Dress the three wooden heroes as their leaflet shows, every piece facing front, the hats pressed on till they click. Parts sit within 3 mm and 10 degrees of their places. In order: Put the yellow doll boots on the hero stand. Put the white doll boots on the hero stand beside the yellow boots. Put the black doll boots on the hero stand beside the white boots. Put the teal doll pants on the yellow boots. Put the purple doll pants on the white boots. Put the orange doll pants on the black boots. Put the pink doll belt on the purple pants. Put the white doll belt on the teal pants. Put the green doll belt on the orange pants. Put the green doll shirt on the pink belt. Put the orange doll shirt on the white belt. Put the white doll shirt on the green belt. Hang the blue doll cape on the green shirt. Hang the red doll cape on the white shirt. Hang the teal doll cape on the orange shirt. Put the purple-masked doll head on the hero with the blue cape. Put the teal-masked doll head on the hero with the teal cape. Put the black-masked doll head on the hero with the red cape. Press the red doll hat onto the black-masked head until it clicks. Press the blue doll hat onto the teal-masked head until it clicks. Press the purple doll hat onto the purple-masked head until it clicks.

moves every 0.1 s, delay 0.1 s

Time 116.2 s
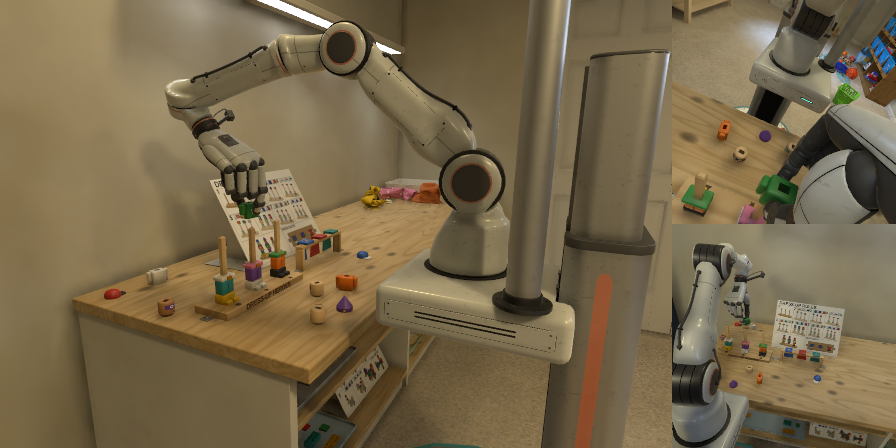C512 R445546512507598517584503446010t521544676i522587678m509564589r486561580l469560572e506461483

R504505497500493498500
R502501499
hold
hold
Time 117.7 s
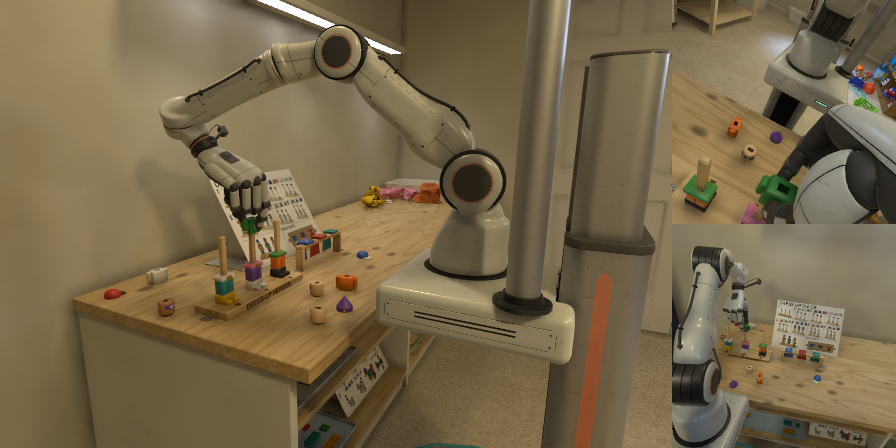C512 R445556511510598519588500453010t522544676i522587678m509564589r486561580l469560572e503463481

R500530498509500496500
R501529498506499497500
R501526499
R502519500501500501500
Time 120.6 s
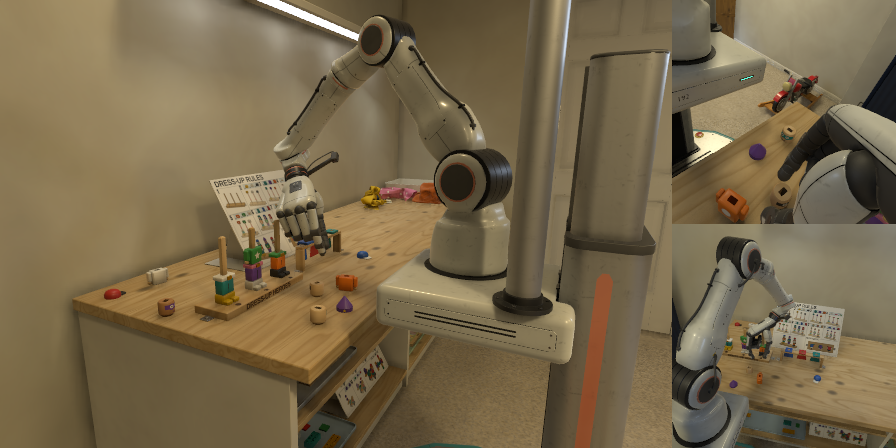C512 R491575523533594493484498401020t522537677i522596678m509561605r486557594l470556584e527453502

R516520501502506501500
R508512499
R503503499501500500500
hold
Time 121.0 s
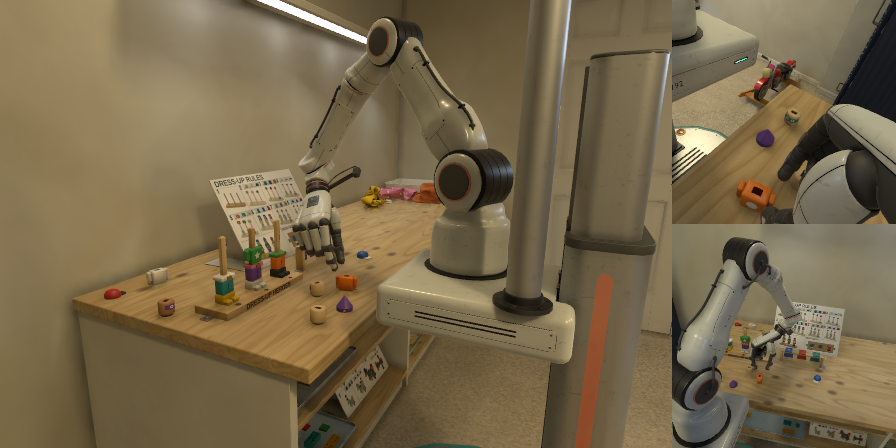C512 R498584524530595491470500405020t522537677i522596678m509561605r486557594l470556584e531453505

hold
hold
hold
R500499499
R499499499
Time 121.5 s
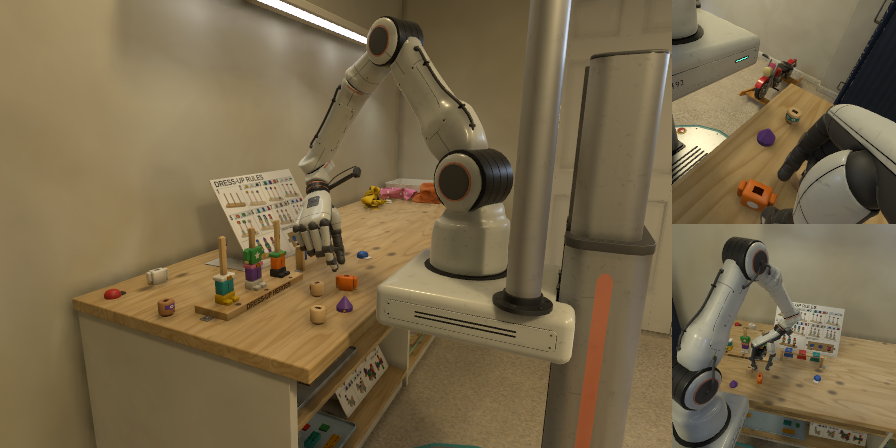C512 R498584524531595491470501404020t522537677i522596678m509561605r486557594l470556584e531453505

hold
hold
hold
R509505495
R517512491
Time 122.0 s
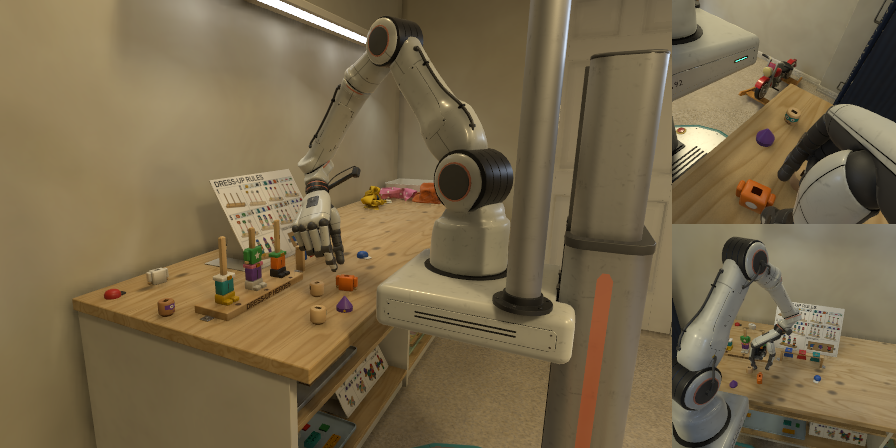C512 R498584524531595491470501404020t522537677i522596678m509561605r486557594l470556584e531453504

R516517491
R510519495t500503500i500497500
R506519497t500505500i500495500
R503514498t500505500i500495500
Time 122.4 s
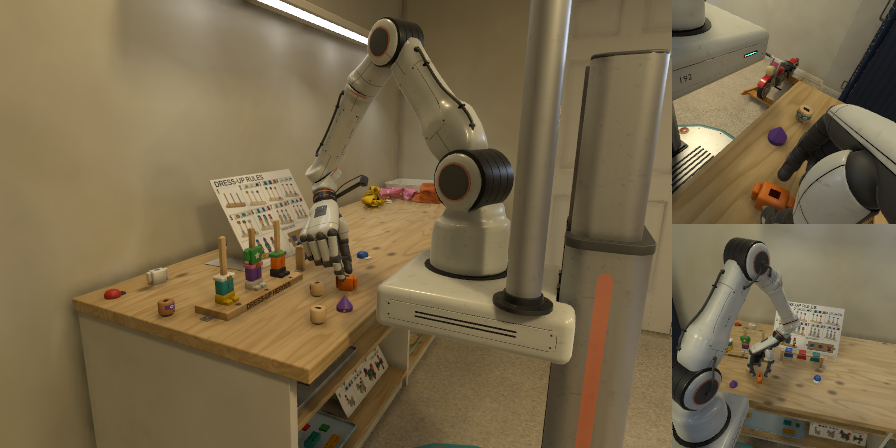C512 R503591521531595491470501404019t522538677i522595678m509561605r486557594l470556584e531454506

R502507499t500505500i500495500
Rt499504500i500495500
Rt499504500i500494500
Rt500502499i500497499
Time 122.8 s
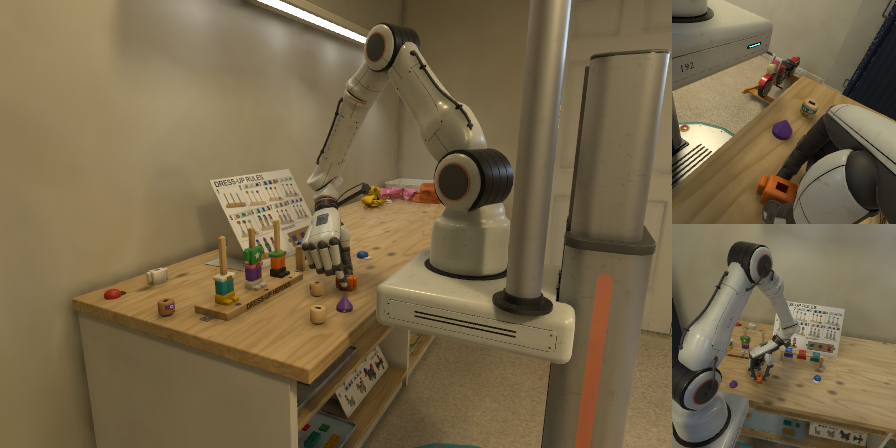C512 R504595521531595491471501404011t522544677i522590679m509561605r486557594l470556584e530456508

R500500499t501507498i501493498m500500497r500500498l500500499
Rt502512496i502489496m500499495r500500496l501500496
Rt502513496i502488496m500499495r500500496
Rt501513497m500500495r500500496l501501496
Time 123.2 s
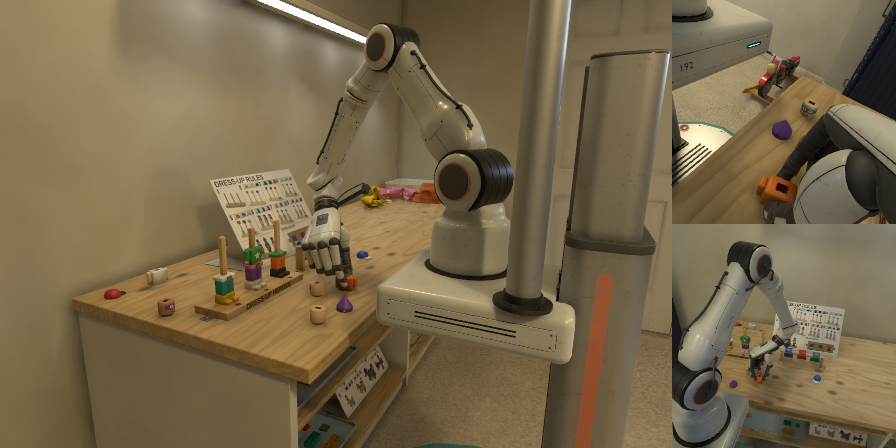C512 R504595521531595491471501404009t522544676i522588678m509561603r486557592l470556582e530456508

R500494499500501501500m500500495r500500496l501501496
R499484499500502500500m500500496r500500496
R493474496501507499500m500500496r500501496l500501497
R484467490502514498500m500500496r500501496l500501497
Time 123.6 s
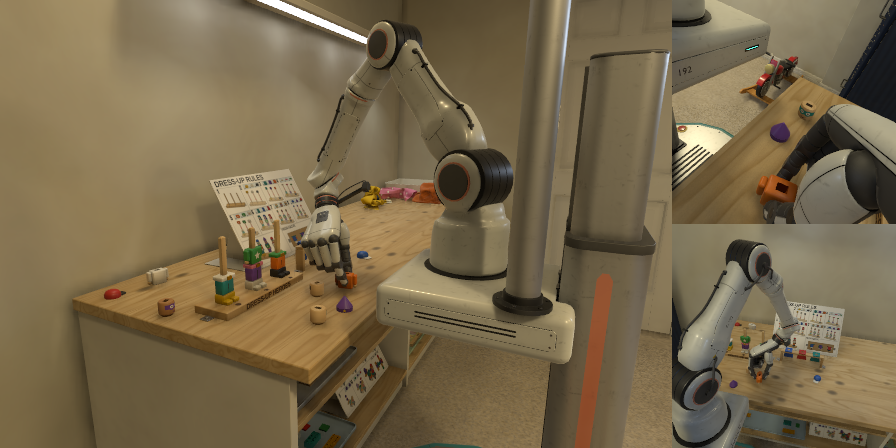C512 R504592521530595491469501405008t522545677i522588678m509561597r486557586l470557577e532454506

R475463485502521497500m500500496r499501496l500501497
R467464482502527497500m500501496r499501497l500501497
R462467482502529498500
R458468483502530498500m500502498r500502498l500501499
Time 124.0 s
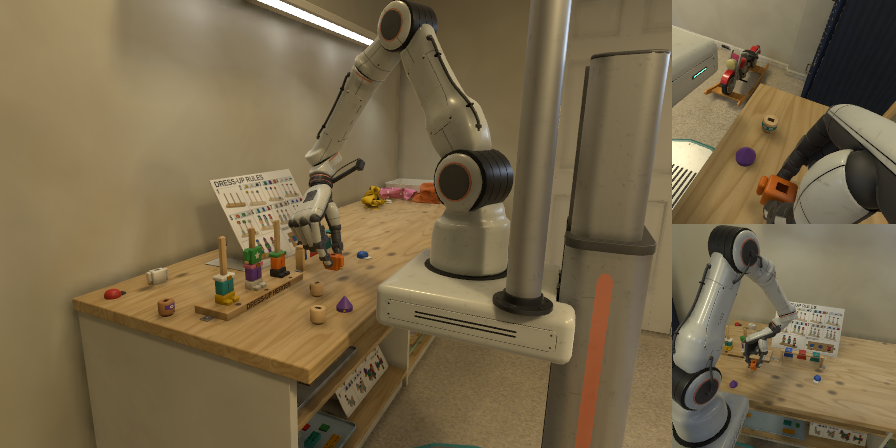C512 R493577515530594486443506418009t522545677i522588678m509562592r486558582l470558574e537446496

R458471483502530499500
R457472483502530500500
R456473482502531500500m500501499r499502499
R458475483502531501500
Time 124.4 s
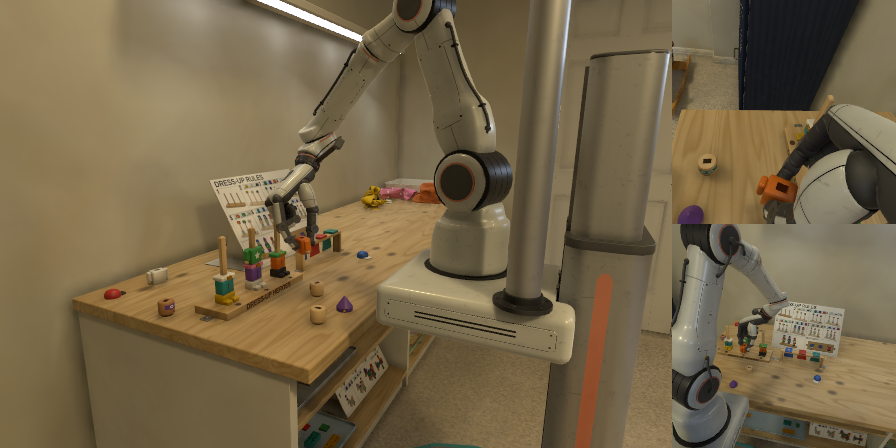C512 R474564507525594477413511451009t522545677i522588678m510563590r486559580l469559573e544440484

R458475483502531502500
R458475482502530503500
R459477482502530503500
R461479482502530504500
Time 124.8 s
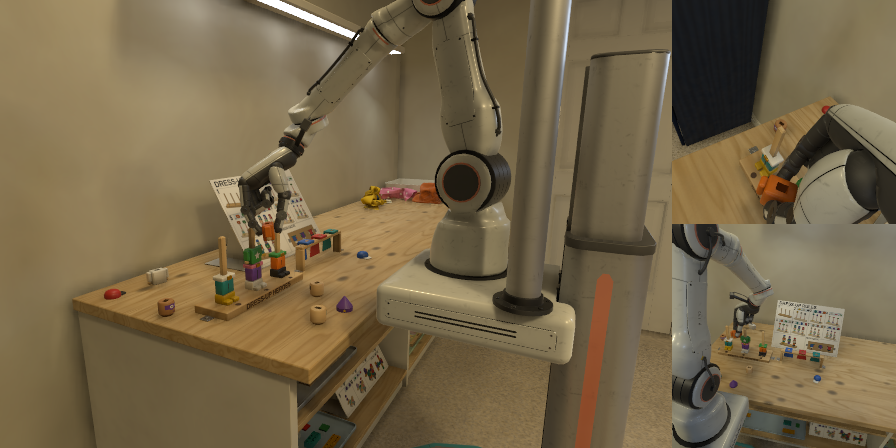C512 R455554499513595471401511494010t522545677i522588678m510564589r485561580l469559572e551436472

R466483484502528505500
R472488487502524506500
R477494489501518507500
R483501491500513507500
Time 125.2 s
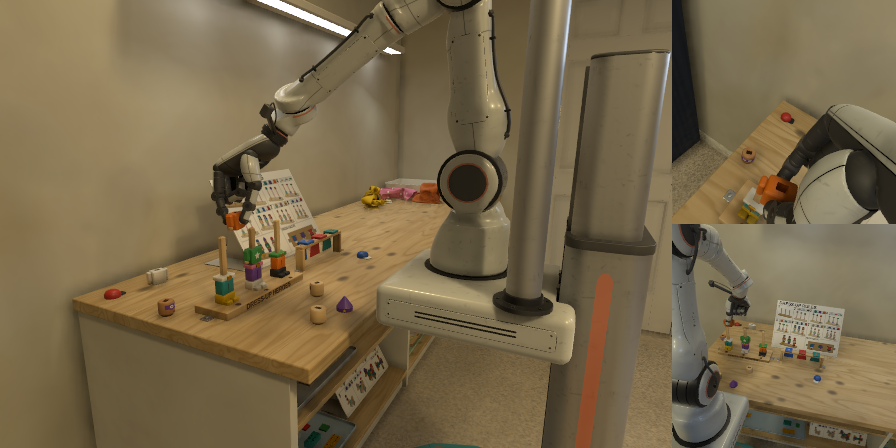C512 R439546492495596471406506535010t522545677i522588678m510564589r485561580l469559572e557434465

R489504494500508505500
R496503498
hold
hold
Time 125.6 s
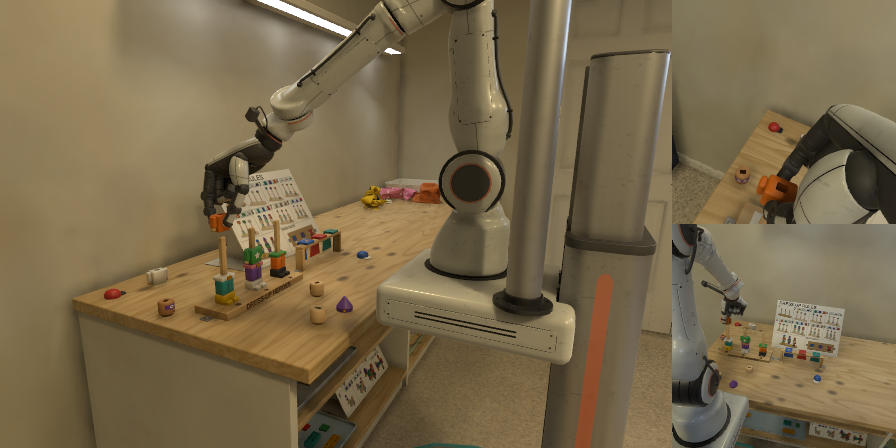C512 R433547489485595472411500546010t522545677i522588678m510564589r485561580l469559572e558434465

hold
hold
hold
R501500501
hold
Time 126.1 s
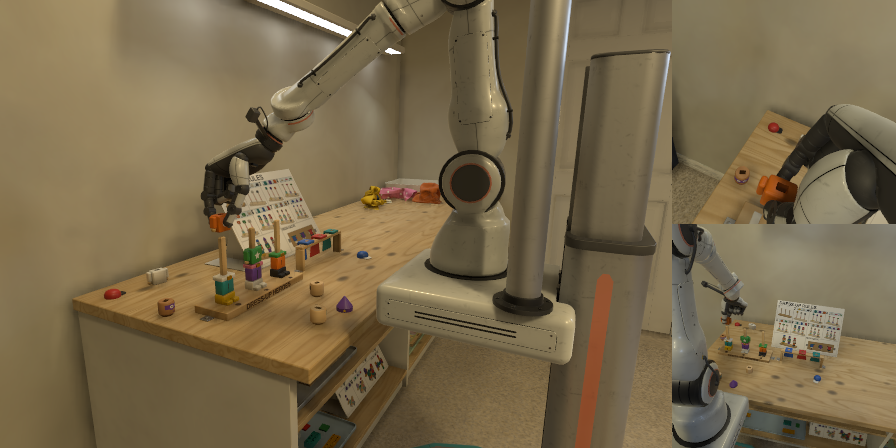C512 R433547489485595472411500546010t522545677i522588678m510564589r485561580l469559572e558434465

hold
Rt502513497
hold
R501500500
R501505500501501500500
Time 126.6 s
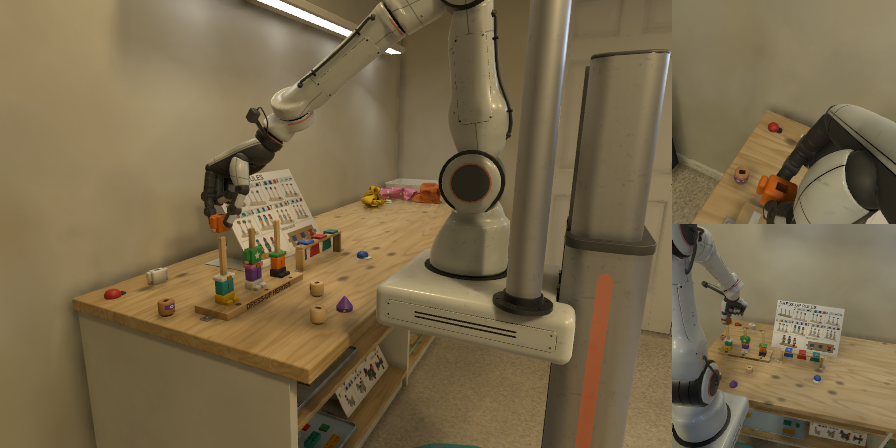C512 R433547489485595472411500546010t522545677i522588678m510564589r485561580l469559572e558434465

R501511499
R502513499501501500500
R501513500
R501515500
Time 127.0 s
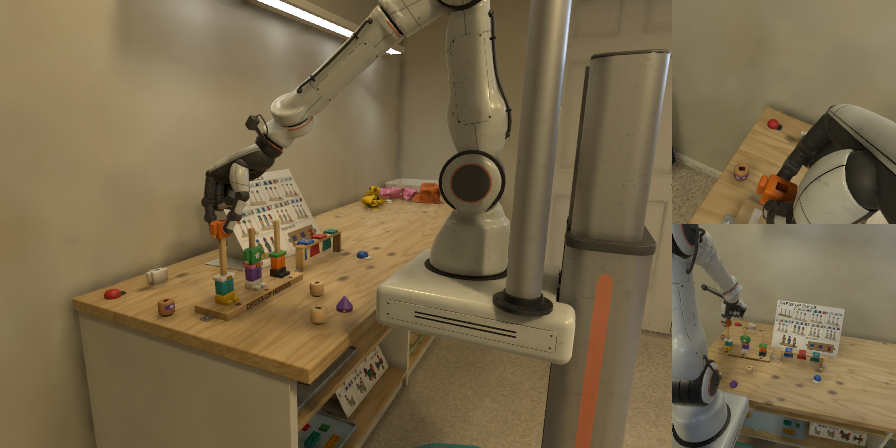C512 R433551489485595473412499547010t522545677i522588678m510564589r485561580l469559572e556435465

R501519500
R501523500
R501524500
R501522500
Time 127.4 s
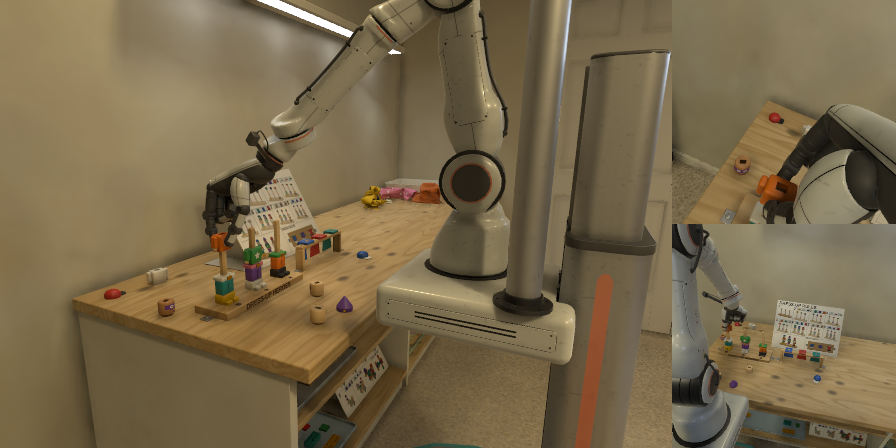C512 R433560489485595473412499547010t522545677i522588678m510564589r485561580l469559572e550435467

R501520500
R501517501
R501514501
R501511501
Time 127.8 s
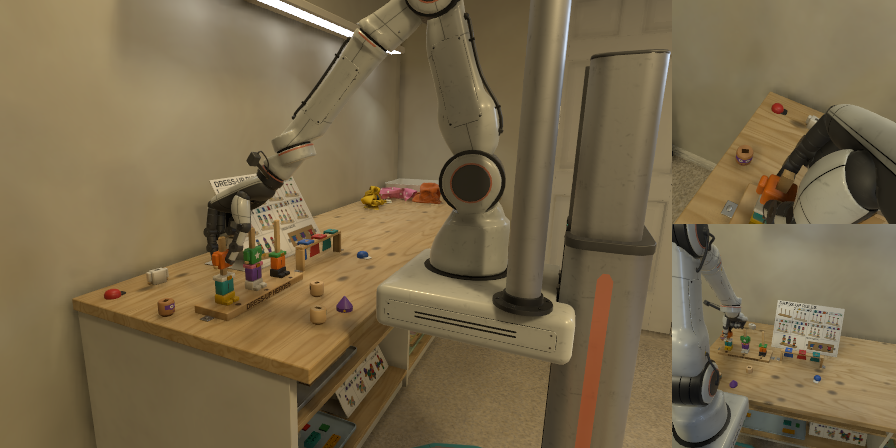C512 R433569489485595473412500547010t522545677i522588678m510564589r485561580l469559572e544437470

R501508500
R501504500
hold
hold
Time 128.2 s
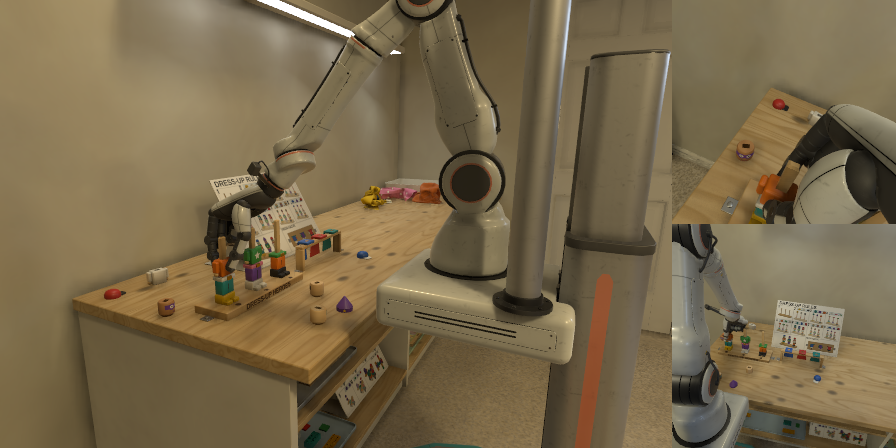C512 R433573489485595473412500547010t522545677i522588678m510564589r485561580l469559572e541438471

R501499500t501509497i501491498
R501498500t500503499i500497499
R501497500t500499500i500501500
R501496500t500499500i500501500
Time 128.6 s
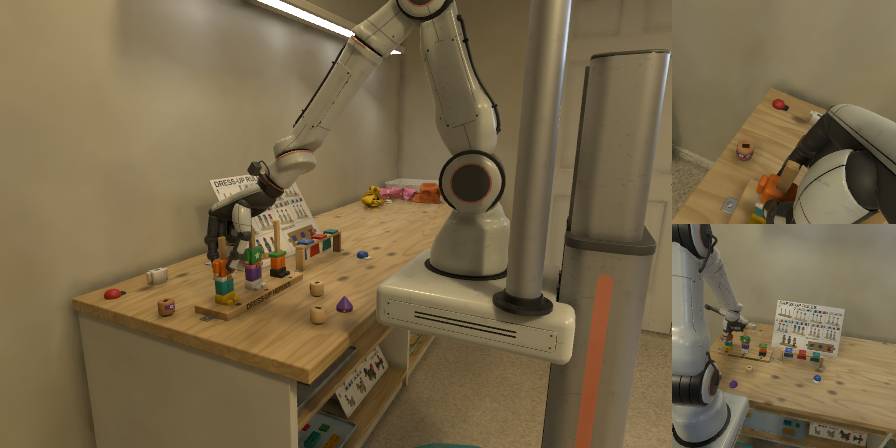C512 R433573489485595473412500548010t522545677i522589678m510564589r485561580l469559572e541438471

R501493500t500498500i500501500
R500489501t500498500i500502500
R500482504501500501500t500494500i500506500m500499502r500499502l500499502
R501479507503501501500i500505500m500500503r500498506l500500504
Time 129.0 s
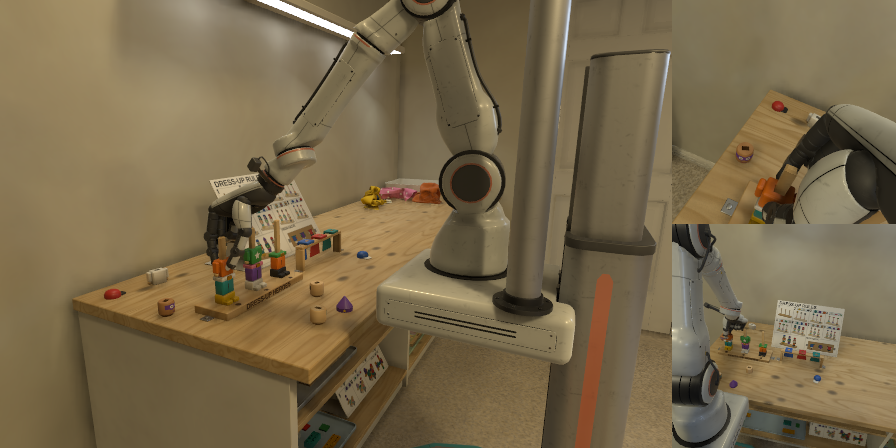C512 R433570489485595474412499548014t522542677i522591678m510564589r485561580l469559572e543437470

R501485512505502500500t499496500m499498509r500498505l501497507
R499494515506503499500m499500508r500498509l501498504
R498499517507504499500i499500500m500499505l502496505
R497499517508505500500m500500503r500499507l501498504
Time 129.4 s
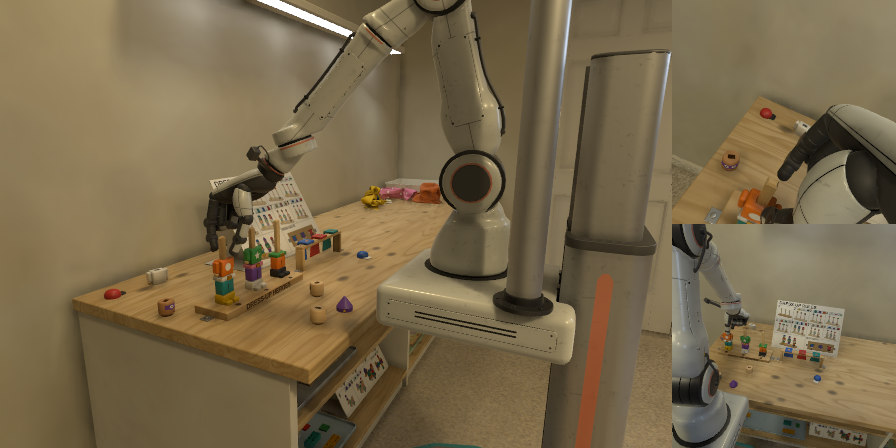C512 R433564494484597480413496550021t522537677i522596678m509562597r486558587l469557579e547436468

R497498517508505500500m500500503r500500503
R491499518508506498500m500500503r500500502l500500502
R478502520509508496500i500499500m500500503l500501502
R468505520510511494500m500500503
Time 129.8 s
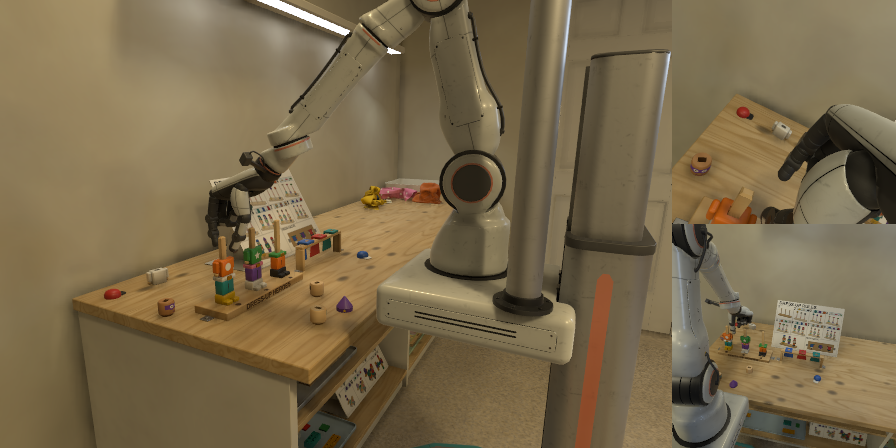C512 R430564503483598493418490556021t521537677i521596678m509562600r486557593l470555583e545437469

R460506523509512493500m500500503
R453506529507512493500m500500503
R455506531502510493500
R459506532496507494500
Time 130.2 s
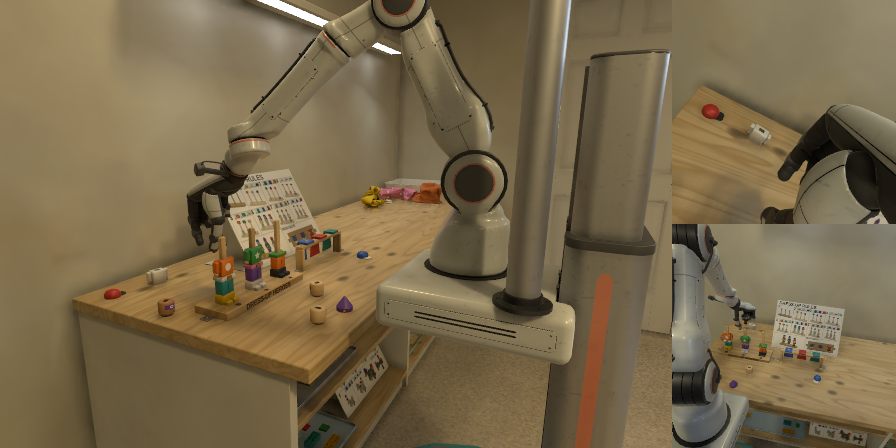C512 R414567514494600506427491568021t521537677i521596678m509562604r486557594l469555584e527443472

R466505531492503497500
R470504529490500500500
R472503526490497504500
R472505523489495507500
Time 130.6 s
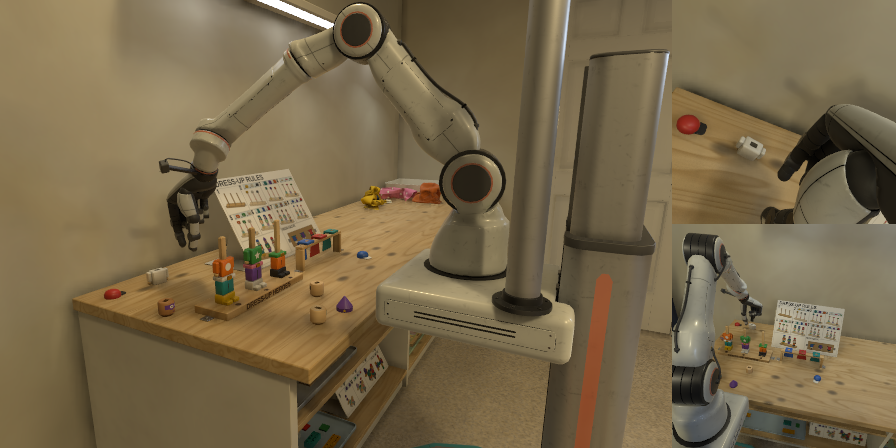C512 R399571526502600495431505572021t521537677i521596678m509562605r486557594l469555585e511455480

R475507520490495510500
R479509518492496512500
R483511517494497512500
R488514515496499511500
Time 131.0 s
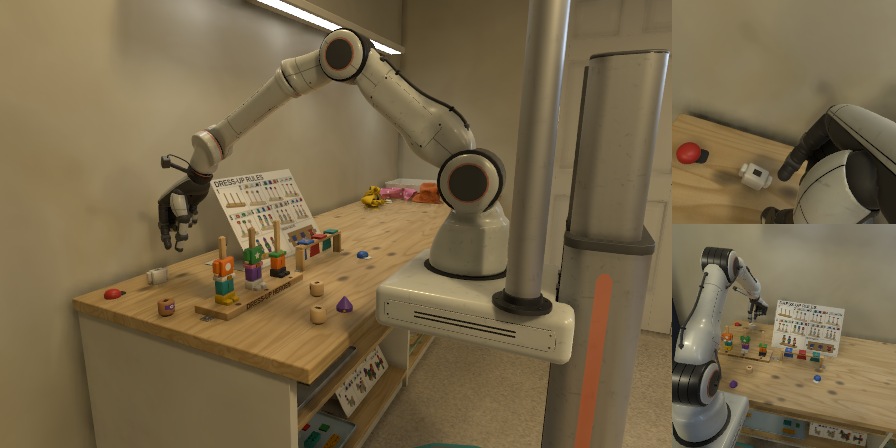C512 R387575533493598480425508566021t521537677i521596678m509562605r486557594l469555585e505463489

R491517512498500509500
R493519508500501507500
R495515504
R498507501
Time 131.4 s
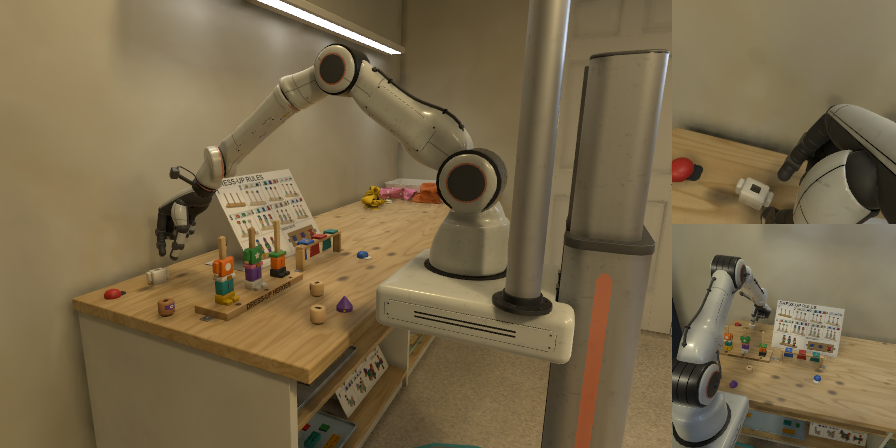C512 R382582537482595476423502564021t521537677i521596678m509562605r486557594l469555585e502469494

R500500500500501502500
hold
hold
hold
